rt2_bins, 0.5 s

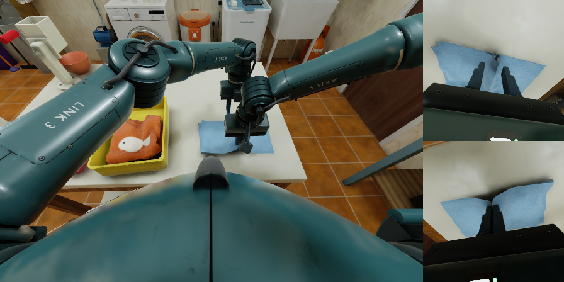R 397 -91 936, 15 2 -99, -5 100 1, 3. L 522 -86 934, -14 -1 -99, 4 -100 0, 35. Base. Head 0 55. Camera 101 0 1356, 57 0 -82, 0 -100 0

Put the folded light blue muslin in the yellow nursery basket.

0 130 128 125 128 128 128 255 128 129 110 128 128 128 174 128 128 128 128 128
